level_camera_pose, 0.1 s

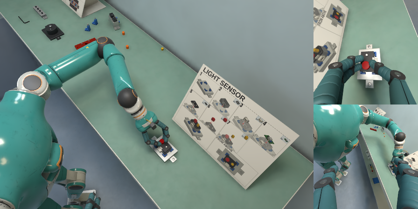R -224 698 127, -19 51 84, 83 -37 41, 126, tips 0 -75 146, 12 74 147, -12 74 147. L 23 890 441, 54 76 -35, -75 25 -61, 13, tips 0 16 145, 12 -12 145, -12 -15 147. Base. Camera 956, 0 82 57, 100 0 0
R444674282481551584583463541126t500500500i500500500m500500500 L506723360554576465425525439013t500500500i500500500m500500500 B500500500

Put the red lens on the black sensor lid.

L506723360554576465425525439000t500498499m500503499
